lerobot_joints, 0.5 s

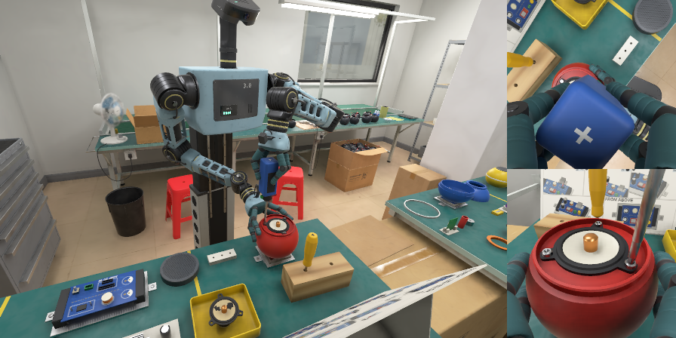R joints -30 -7 -29 105 -85 -28 162, 432 -56 99, 95 -2 -31, -2 -100 0, 112, tips 19 -65 130, 19 66 130, -19 70 128, -19 -70 128. L joints 72 10 -70 100 68 -94 106, 420 -83 288, 14 -24 -96, -92 -39 -3, 30, tips 20 21 129, 19 -24 131, -19 -15 128, -19 13 127. Torso joints 915. Base. Camera 897 -499 614, -72 54 -43, 58 81 4
{"right_j1.pos": -29.5, "right_j2.pos": -6.9, "right_j3.pos": -28.7, "right_j4.pos": 105.4, "right_j5.pos": -85.3, "right_j6.pos": -27.8, "right_j7.pos": 162.3, "right_grip.pos": 100, "right_thumb_x.pos": 18.7, "right_thumb_y.pos": -64.9, "right_thumb_z.pos": 130.1, "right_index_x.pos": 18.6, "right_index_y.pos": 66.0, "right_index_z.pos": 130.4, "right_middle_x.pos": -18.6, "right_middle_y.pos": 70.1, "right_middle_z.pos": 128.4, "right_ring_x.pos": -18.6, "right_ring_y.pos": -69.8, "right_ring_z.pos": 128.5, "left_j1.pos": 72.4, "left_j2.pos": 9.8, "left_j3.pos": -70.2, "left_j4.pos": 99.8, "left_j5.pos": 68.3, "left_j6.pos": -94.0, "left_j7.pos": 106.0, "left_grip.pos": 26, "left_thumb_x.pos": 20.2, "left_thumb_y.pos": 21.3, "left_thumb_z.pos": 129.1, "left_index_x.pos": 18.6, "left_index_y.pos": -24.5, "left_index_z.pos": 130.5, "left_middle_x.pos": -18.6, "left_middle_y.pos": -14.7, "left_middle_z.pos": 128.3, "left_ring_x.pos": -18.6, "left_ring_y.pos": 12.6, "left_ring_z.pos": 126.9, "t1.pos": 914.6, "forward.pos": 0.0, "left.pos": 0.0, "turn_left.pos": 0.0}

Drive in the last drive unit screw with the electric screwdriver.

{"right_j1.pos": -29.5, "right_j2.pos": -6.9, "right_j3.pos": -28.6, "right_j4.pos": 105.6, "right_j5.pos": -84.5, "right_j6.pos": -27.4, "right_j7.pos": 161.4, "right_grip.pos": 90, "right_thumb_x.pos": 17.4, "right_thumb_y.pos": -32.7, "right_thumb_z.pos": 134.6, "right_index_x.pos": 20.6, "right_index_y.pos": 13.9, "right_index_z.pos": 133.2, "right_middle_x.pos": -16.6, "right_middle_y.pos": 22.1, "right_middle_z.pos": 134.4, "right_ring_x.pos": -16.6, "right_ring_y.pos": -30.6, "right_ring_z.pos": 135.5, "left_j1.pos": 72.9, "left_j2.pos": 9.4, "left_j3.pos": -70.4, "left_j4.pos": 99.6, "left_j5.pos": 68.3, "left_j6.pos": -94.3, "left_j7.pos": 108.8, "left_grip.pos": 13, "left_thumb_x.pos": 17.6, "left_thumb_y.pos": -0.8, "left_thumb_z.pos": 120.1, "left_index_x.pos": 18.6, "left_index_y.pos": 12.5, "left_index_z.pos": 112.5, "left_middle_x.pos": -16.6, "left_middle_y.pos": 11.5, "left_middle_z.pos": 113.4, "left_ring_x.pos": -18.6, "left_ring_y.pos": -10.0, "left_ring_z.pos": 114.7, "t1.pos": 914.0, "forward.pos": 0.0, "left.pos": 0.0, "turn_left.pos": 0.0}
